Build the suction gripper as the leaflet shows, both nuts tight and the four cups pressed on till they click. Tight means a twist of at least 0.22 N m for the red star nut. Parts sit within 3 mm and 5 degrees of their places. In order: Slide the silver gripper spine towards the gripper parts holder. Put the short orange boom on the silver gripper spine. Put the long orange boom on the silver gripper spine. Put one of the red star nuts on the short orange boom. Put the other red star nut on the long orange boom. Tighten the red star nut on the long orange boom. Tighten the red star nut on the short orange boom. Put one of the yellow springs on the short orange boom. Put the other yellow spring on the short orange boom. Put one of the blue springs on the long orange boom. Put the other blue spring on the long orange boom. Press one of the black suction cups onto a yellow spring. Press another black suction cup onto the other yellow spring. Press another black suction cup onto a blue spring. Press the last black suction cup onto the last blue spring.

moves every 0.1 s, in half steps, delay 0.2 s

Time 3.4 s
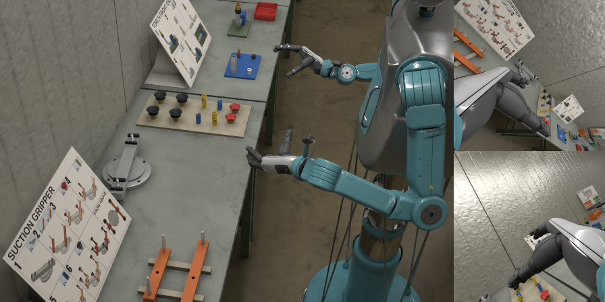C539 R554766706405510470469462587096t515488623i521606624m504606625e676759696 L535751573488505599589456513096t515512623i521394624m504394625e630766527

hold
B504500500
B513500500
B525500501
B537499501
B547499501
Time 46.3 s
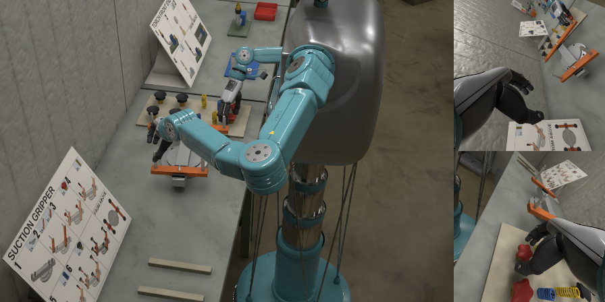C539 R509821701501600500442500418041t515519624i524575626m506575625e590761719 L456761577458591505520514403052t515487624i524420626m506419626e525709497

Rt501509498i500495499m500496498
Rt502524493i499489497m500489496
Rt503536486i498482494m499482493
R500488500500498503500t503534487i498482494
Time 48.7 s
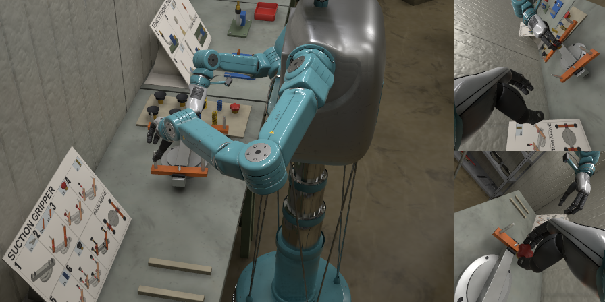C539 R474790629485598492485489402030t515524624i524569625m506569625e538760697 L456761577458591505520514403052t515487624i524420626m506419626e525709498

R473548445512490479500e435454437
R486542473508492486500e459464465
R493520492e482482488
R498504499498500499500
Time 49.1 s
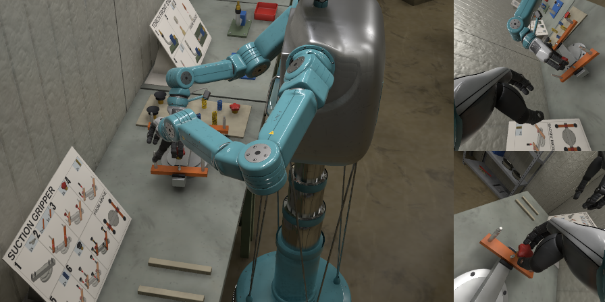C539 R468798617499600500492500400031t515524624i524569625m506569625e523751684 L456761577458591505520514403052t515487624i524420626m506419626e525708498

hold
hold
R503512500
R504524501e500502503
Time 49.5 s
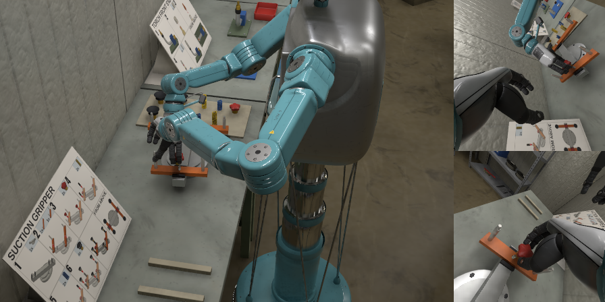C539 R468799616501600500492500400031t515524624i524569625m506569625e523750684 L456761577458591505520514403052t515487624i524420626m506419626e525708498

R503524500e498498506
R499516502e495496506
R500510500
R500506500
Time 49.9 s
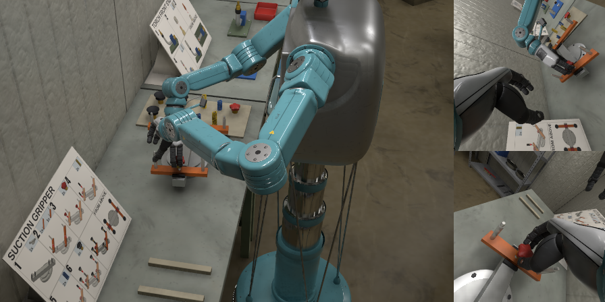C539 R468803616501600500492500400030t515524624i524569625m506569625e522750684 L456761577458591505520514403052t515487624i524420626m506419626e525709498

hold
hold
R498502499
R498506499e495496503
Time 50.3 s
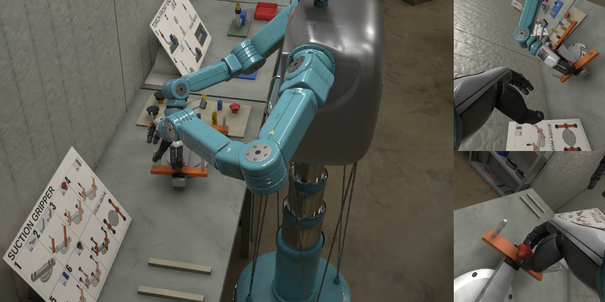C539 R468804617501600500492500400031t515524624i524569625m506569625e522750684 L456761577458591505520514403052t515487624i524420626m506419626e525709498

R500506497e492494507
R498504499500502500500e495494506
R498504499500508500500e502500507
R498504499500520500500
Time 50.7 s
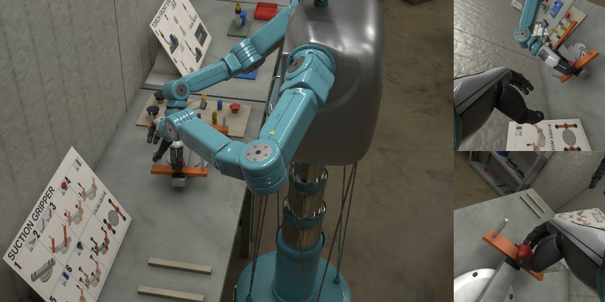C539 R469805617501600500492500400031t516523624i524569625m506569625e521749685 L456761577458591505520514403052t515487624i524420626m506419626e525709498

R498506499500554500500
R498506499503588500500
R498506499501606498500
R498506499500610500500e570552464
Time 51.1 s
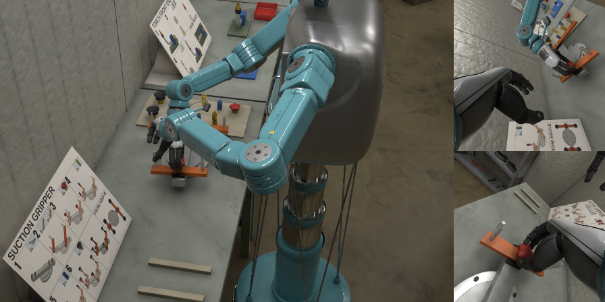C539 R468805617501600500465500406030t516523624i524568625m507569625e527754689 L456761577458591505520514403052t515487624i524420626m506419626e525709498

R499506502502610501500e553536453
R499506502502602501500e519512461
R497506500502566501500 L498500499
Re498498490
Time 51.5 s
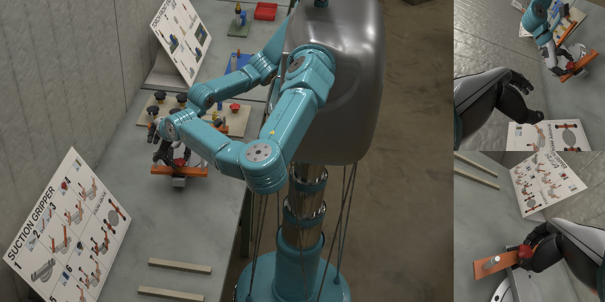C539 R468805616501600500406501465030t514523624i524568625m506569625e537761682 L457761577458591505520514403052t515487624i524420626m506419626e525709497

R499504502500506500500
hold
hold
Rt503520495i499492498m500492497e495496503
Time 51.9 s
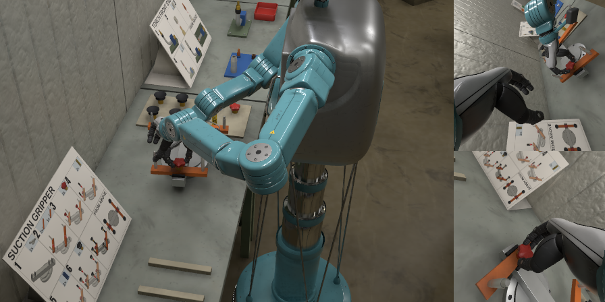C539 R468805616501600500403500476031t514523624i524568625m506569625e536761681 L456761577458591505520514403052t515487624i524420626m506419626e525708497

Rt501507499i500497499m500497499
Rt500499500i500501500m500501500
Rt500499500m500501500
Rt500499500i499502500m500502500
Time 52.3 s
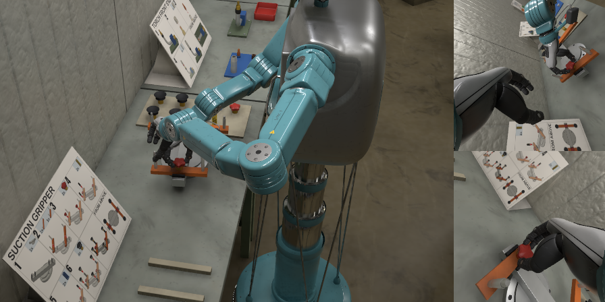C539 R468805616500600500403500476033t514521624i524568625m506569625e536760681 L456761577458591505520514403052t515487624i524420626m506419626e525708497

R499498502t500499500i500503500m500503500e491496508
R498476509t500496500i500507500m500506500e482490519
R496452520500502500500t501490500i500512500m500511500e481490526
R496436543500504500500t501489500i500512500m500512500
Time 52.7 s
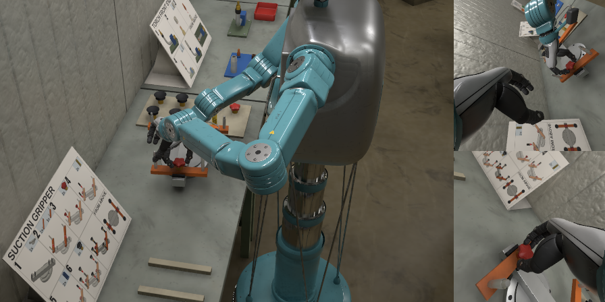C539 R468803617500600500403500477039t514519624i524572625m506573625e534759683 L456761577458591505520514403052t515487624i524420626m506419626e525709497

R494432567500506500500t501493500m500508500
R494430580501506498500
R498432586501504498500
R502438589500504500500
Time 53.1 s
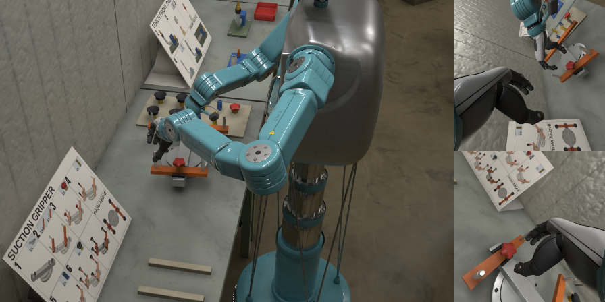C539 R467791627500600500402500480060t515509625i524584625m507584625e532758693 L456761577458591505520515403052t515487624i524420626m506419626e525709497

R506444595
R509452597
R511458598
R514464601501498498500
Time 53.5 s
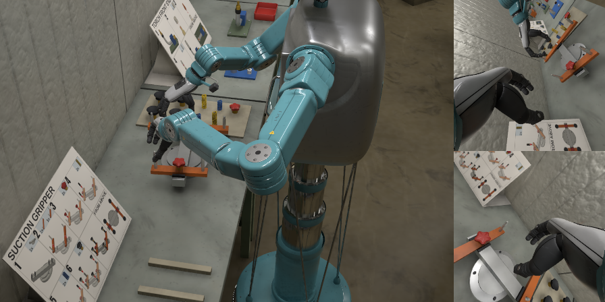C539 R468777649500600499402500482061t515509624i524584625m507584625e534755707 L456761577458591505520515403052t515487624i524420626m506419626e525709497

R517468603501496498500
R521474604501494498500
R527480604500492500500
R532486603500488500500
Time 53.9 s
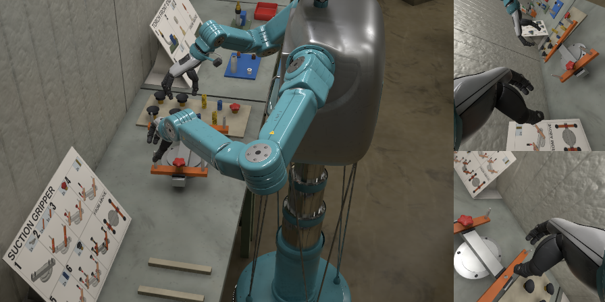C539 R470770668500600500402500480061t515509624i524584625m507584625e541751724 L456761577458591505520515403052t515487624i524420626m506419626e525709497

R536492601500486500500
R541498599500484500500
R549506596500482500500
R558516590500480500500e599440559
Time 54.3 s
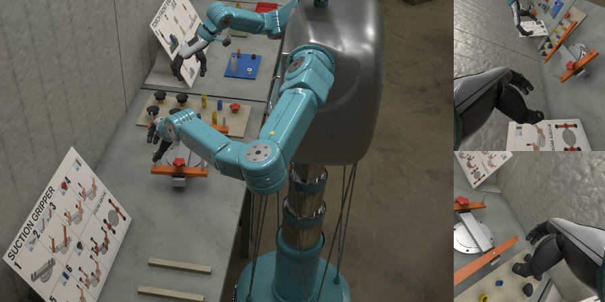C539 R477768690500600500404500471061t515509624i524584625m506584625e557743741 L456761577458591505520515403052t515487624i524420626m506419626e525709497

R564526583500478497500
R569540571500474497500
R572552561500472500500
R572564545500472500500
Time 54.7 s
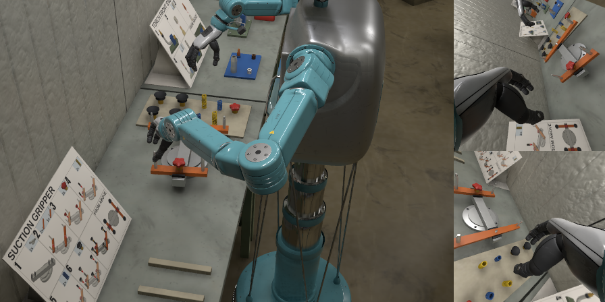C539 R490772709500600500410500456061t515509624i524584625m506584625e577728753 L456761577458591505520515403052t515487624i524420626m506419626e525708497

R569574530500470500500
R561586516500466500500
R554594510500466500500
R544598502500466500500
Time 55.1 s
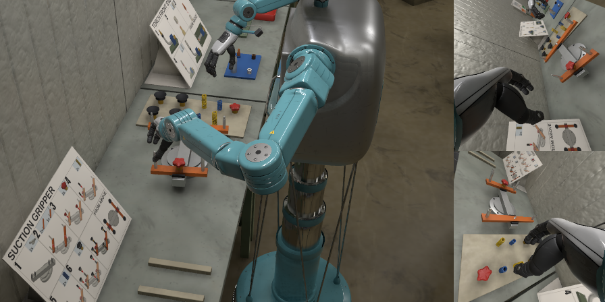C539 R504786718500600500422500437061t515509624i524584625m506584625e586717756 L456761577458591505520515403052t515487624i524420626m506419626e525708497

R532596498502466501500
R519586495502468501500
R512570494501474498500
R505540497501486498500
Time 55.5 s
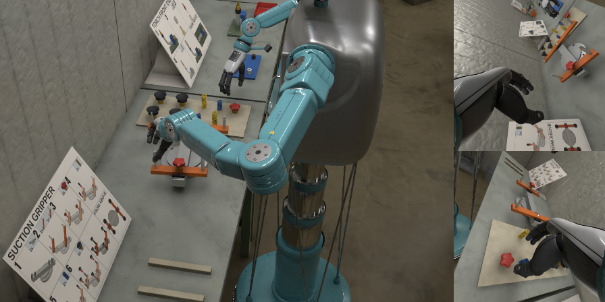C539 R513807718500600499440499420061t515509624i524584625m506584625e588730751 L456761577458591505520514403052t515487624i524420626m506419626e525708497

hold
R501500498500498500500
hold
R500500500
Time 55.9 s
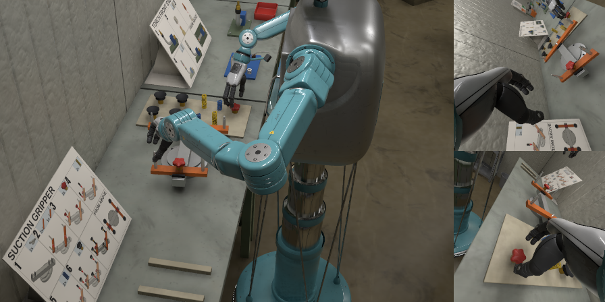C539 R514814718500600500447500415061t515509624i524584625m506584625e587734749 L456761577458591505520514403052t515487624i524420626m506419626e525708497

R499504502
R497518503502502501500
R495532503
R496536502502502501500
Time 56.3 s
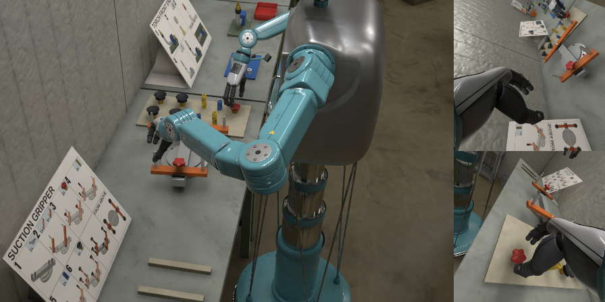C539 R514815718500600500447500415061t515509624i524584625m506584625e586735748 L456761577458591505520514403052t515487624i524420626m506419626e525708497

R499530502
R502518501
hold
hold
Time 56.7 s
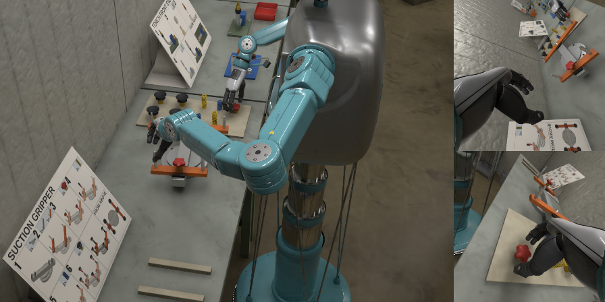C539 R513821718500600500447500415061t515509624i524584625m506584625e586739745 L456761577458591505520514403052t515487624i524420626m506419626e525708497

R500500500
Rt500503500i500497500m500497500 Lt500499500m500501500
Rt500509500i500491500m500492500 Lt500495500i500503500m500503500
Rt500512500i500488500m500488500 Lt500499500i500501500m500501500
Rt500511500i500488500m500488500
Rt500510500i500489500m500489500
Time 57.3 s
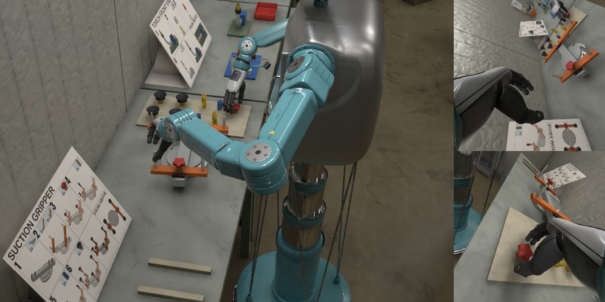C539 R513821718500600500447500415046t515516625i524576625m506577625e586739745 L456761577458591505520514403048t515484624i524421626m506421626e525708497

Rt500508500i500495500m500495500
Rt500500499i500499500m500499500
Rt501514496i499493498m500494497
Rt502527491i498486496m499488495
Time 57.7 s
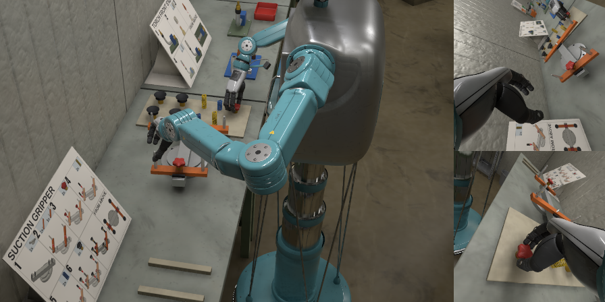C539 R513821718499600500447500415033t515521625i524570626m506569626e586739745 L456761577458591505520514403050t515486624i524421626m506421626e525708497

Rt504535487i497482494m499484493
R500496500t504535487i497482494m499484493 L502498501500498500500
R500482500502498501500t504535487i497480494m500482493 L504492511500490497500
R500466497503496505500t503534487 L507486523499482494500
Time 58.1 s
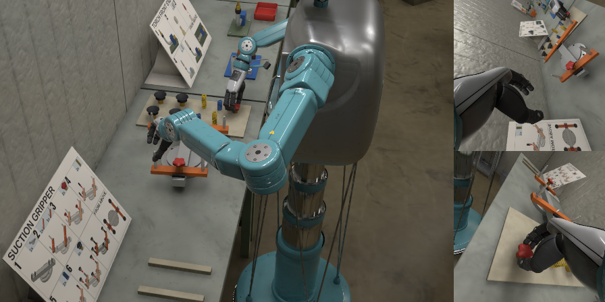C539 R513821718500600500447500415030t515524624i524569625m506568625e586739745 L456761577458591505520514403050t515486624i524421626m506421626e525708497

R499454494507490513500t503532489i498481495m500483494 L510488539499474492500
R498450493511484519500t503530490i498483495m500485494 L514492547499468492500
R491446485514478521500t502528491i498484495m500486495 L514496553500466490500e457536535
R482446475515476523500t502525493i498486496m500488496 L514500553502464491500
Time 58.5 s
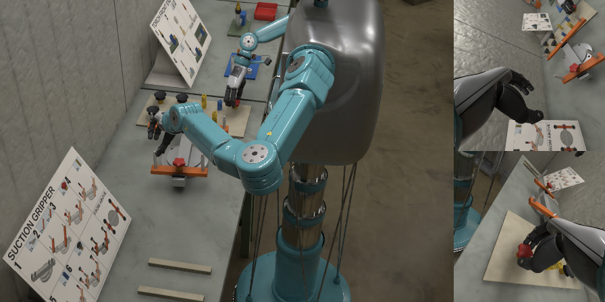C539 R513814718493600504451500413030t515523624i524569626m506568625e588732749 L458759583462593498535513407050t515486624i524421626m506421626e520713501

R470448463512474523500t502523494i498487497m499489496 L513504551503464493500
R460452455508472519500t502521494i498488497 L515510551505464494500
R447458445504468511500t502521495i498489497m500490497 L517514549507466498500
R437466434503464505500t502520495m500491497 L515518548510466503500
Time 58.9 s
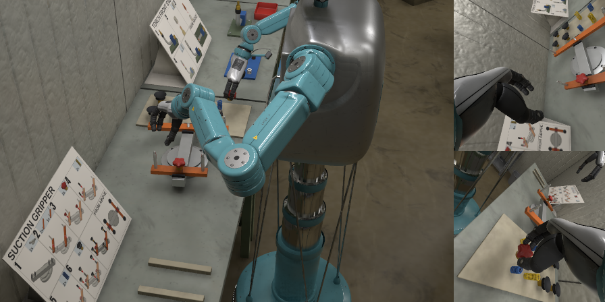C539 R508802712475596511467502405030t515523624i525568626m506568625e586730751 L461759594469595491558511420050t515486624i524421626m506421626e511723511

R431474429502464501500 L515522545512466504500
R430482428500464500500t502521495m500490497 L515526543515468504500
R430488428501466496500t502522494m500490496 L513532538516468503500
R432494432502468488500t502523493i498488496 L511536534517468501500
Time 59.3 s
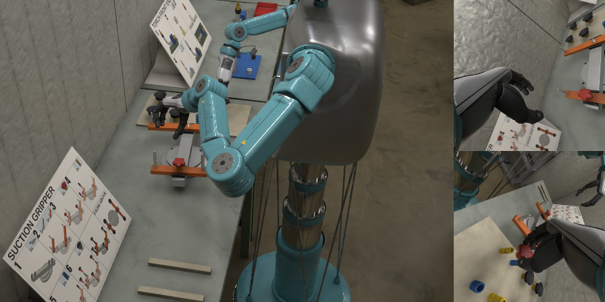C539 R494796698470595505492503400030t515522624i525568626m506568625e570742744 L464763604470595491576518438050t515486624i524421626m506421626e508736522

R437500439501470483500 L512538530518468499500e512548543
R443502444500472477500t503524493m500489496 L510542526517470498500e517544539
R449506451501476473500t503526492i497487496 L507546523517470495500e521542538
R453510457503478474500t503528491i497486496m500488495 L505548519515470491500e521538538
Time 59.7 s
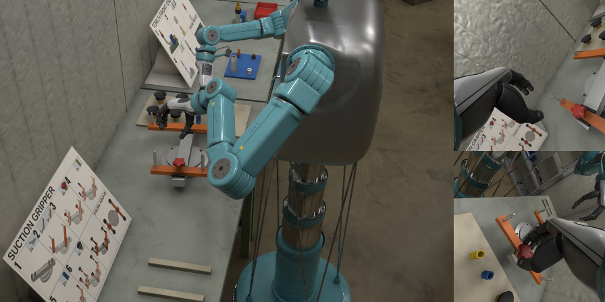C539 R481796683479598500516503401030t515523624i525568625m506568625e546747731 L467771611471596497589525461050t515486624i524421626m506421626e510746532

R465516467503482477500m500487495 L503550515513468487500e518534538
R476518478502488481500i498485496 L501548511510468485500e515530538
R490512490500494490500 L502548510507470482500e513524538
R497504497 L501546508505472481500
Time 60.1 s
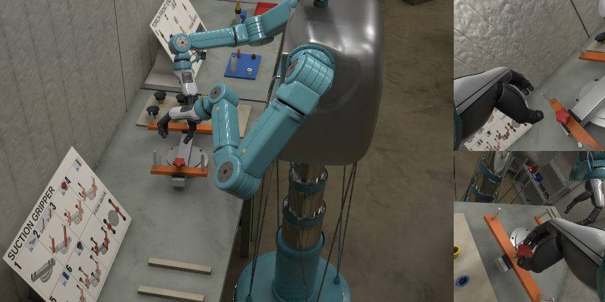C539 R473798675497600500532501405030t515523624i524568625m506568625e528745718 L468781615479598501597521485050t515486624i524421626m506421626e514754540

Rt502526492i498486496m500488495 L499542504502474481500
L497540503501474483500
Rt502525493i498487496m499489496 L497536500500476484500
L499530502498482486500
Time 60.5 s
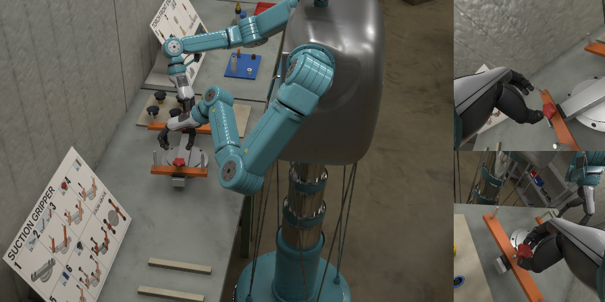C539 R472799674500600500533500406030t515523624i525568625m507568625e527744717 L468792616494600501599506509050t515486624i524421626m506421626e516758548

Rt502524493 L499516502499490492500
hold
hold
R504512498
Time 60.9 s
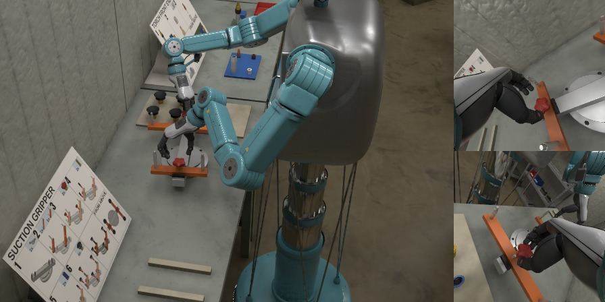C539 R472799674500600500533500406030t515523624i525568625m506568625e527744717 L468796617501600500598499517050t515486624i524421626m506421626e516759552

R505524497
R504524498
R500516500
hold
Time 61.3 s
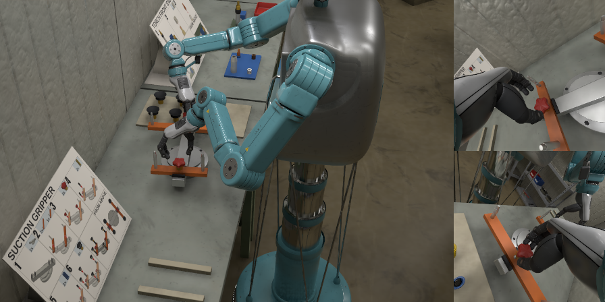C539 R473803674500600500533500406030t515523624i525568625m506568625e527745716 L468796617500600500599500517050t515486624i524421626m506421626e516759552

hold
hold
R500504500
R500508500
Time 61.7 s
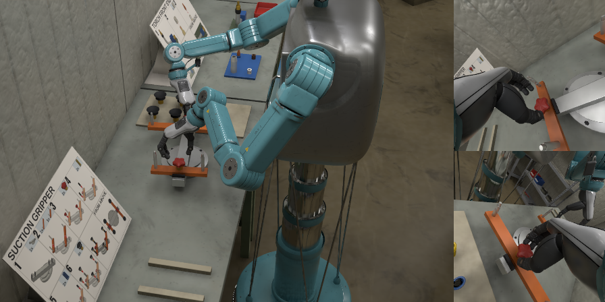C539 R473804674500600500533500406030t515523624i525568625m506568625e527746715 L468796617500600500599500517050t515486624i524421626m506421626e516759552

R500508500
hold
R501502498501508498500
R501502498501520498500
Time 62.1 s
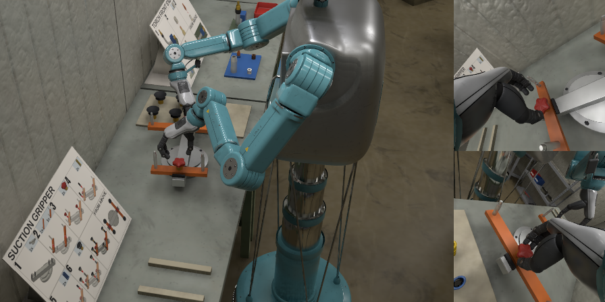C539 R473805674500600500533500405030t515523624i525568625m506568625e527746715 L468796617500600500599500517050t515486624i524421626m506421626e516759552

R500502500502550501500
R500504500502580501500
R500504500500596500500
R500504500498598499500
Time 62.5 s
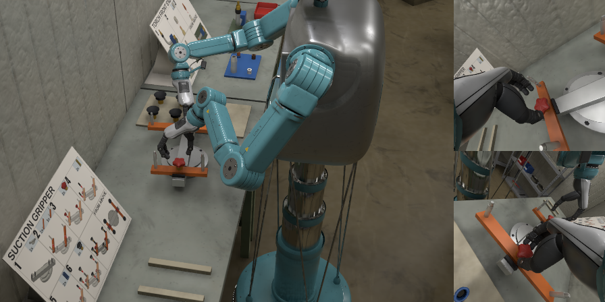C539 R473805674500600501500501400030t515523624i525568625m506567625e535750720 L468796617500600500599500517050t515486624i524421626m506421626e516759552

R500504500499598502500
R500504500499598502500e573538492
R500504500500598500500
R500504500500598500500t503526493i497487497m501489496
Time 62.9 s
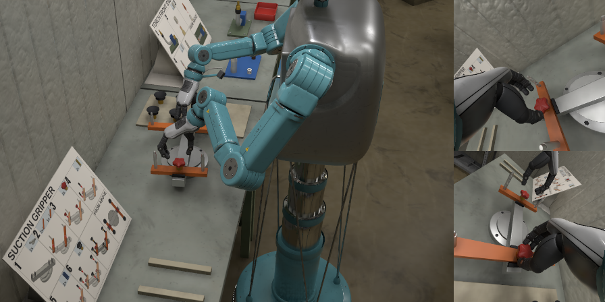C539 R472805674500600500434500425030t514523624i525568625m506567625e551756723 L468796617500600500599500517050t515486624i524421626m506421626e516759552

R500504500500598500500e551552421
R500504500500598500500
R503504500500598500500e524538396
R503504500501600498500t504525493e498520426
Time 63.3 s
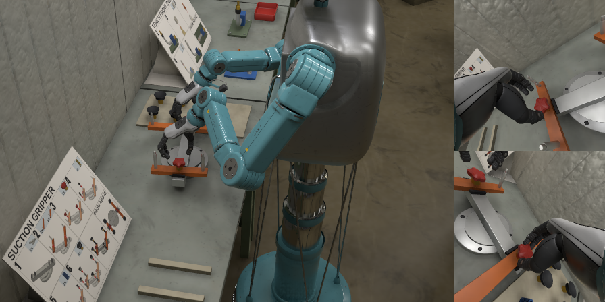C539 R472805674500600500400500494030t514522624i524568625m507568625e561766708 L468796617500600500599500517050t515486624i524421626m506421626e516759552

R503506500501600498500e469502459
R503506500503592500500t505523494i498487496m499489496e449492480
R503504500502558501500
R501504498500522500500t504522494i498488496e484498495
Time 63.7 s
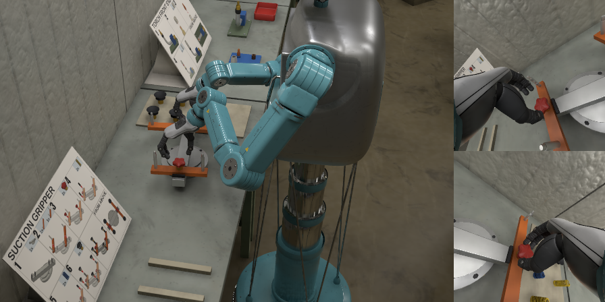C539 R472805674500600500415500553030t514523624i524568625m507568625e557768697 L468796617500600500599500517050t515486624i524421626m506421626e516759552

Rt504523494
hold
Rt503519495i498489497m500491497 L500502500500498500500
Rt501506499i499496499m500497499 L501508498500492500500
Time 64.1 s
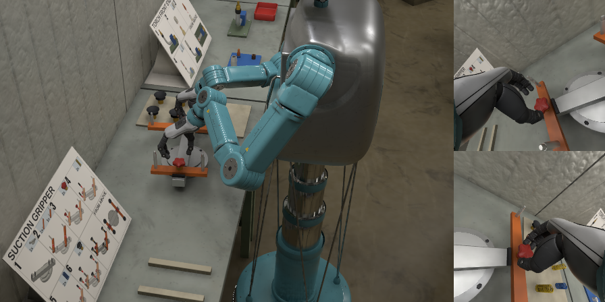C539 R472805674499600500421499561030t515523624i524568625m506568625e555768697 L468796617500600500599500517050t515486624i524421626m506421626e516759552

R500504500501498498500t500499500i500501500m500501500e493496512 L501516498500486500500
R501504498501496498500t500499500i500501500m500501500e495494516 L501526498500484500500
R501504498500494500500t500498500i500502500m500502500 L500536500500488500500
R500502500498488499500t500498500i500502500m500502500 L502536501
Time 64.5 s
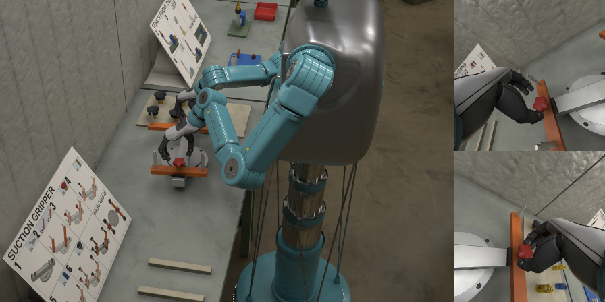C539 R472805674500600501419499559034t515521624i524570625m506570625e554767699 L468800616500600500596500527050t515486624i524421626m506421626e518760554

R500500500498478499500t500495500i500506500m500506500 L501528498
R500500500500446500500t500494500i500509500m501510500 L501516498
R500500500500412500500i500507500m501508500
R500498500500396500500m501504500
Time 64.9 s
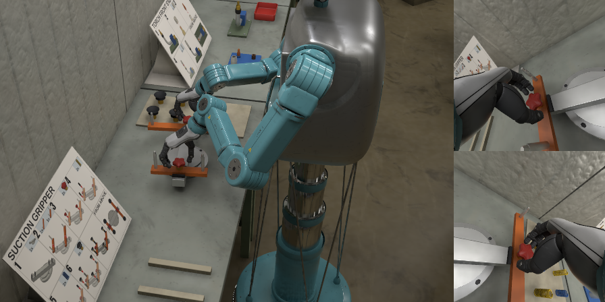C539 R472806674500600501406500533047t514516624i524578625m506578625e555766705 L469805616500600500596500528050t515486624i524421626m506421626e520761555

R500498500500392500500t501499500e486442607
R500498500498392499500m500499500
R499498502497394500500
R499498502497398500500
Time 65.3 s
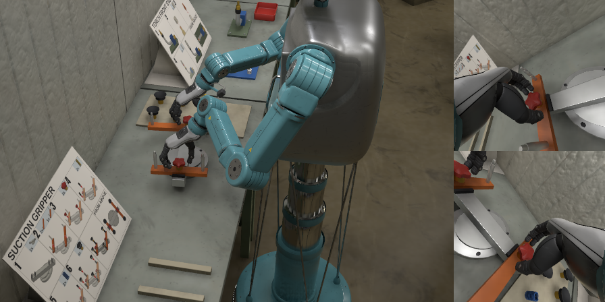C539 R473805674500600502410501457050t515514624i524579625m507580625e553755726 L469805616500600500596500527050t515486624i524421626m506421626e520761555

R499498502497400500500
R499496502498400499500
R499496502498400499500
R498498499498396499500
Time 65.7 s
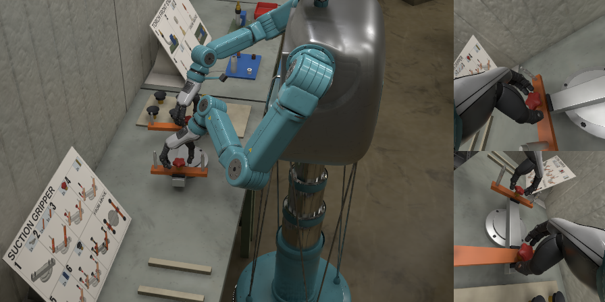C539 R473805674500600501462501408050t515514624i524580625m507579625e541743732 L469805616500600500596500527050t515486624i524421626m506421626e520761555

R500498497498394499500
R500496497498424499500
R500496497498466499500
R502500501
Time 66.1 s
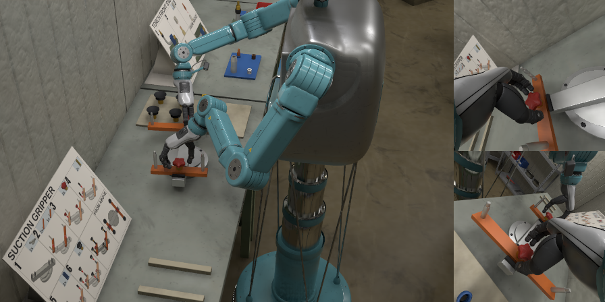C539 R472805674500600500520500402050t515514624i524580625m507579625e527740723 L469805616500600500596500527050t515486624i524421626m506421626e520761555

hold
Rt500501500i500499500m500499500 Lt500499500i500501500m500502500
Rt500507500i500493500m500494500 Lt500494500i500507500m500507500
Rt500512500i500488500m500488500 Lt500488500i500512500m500512500
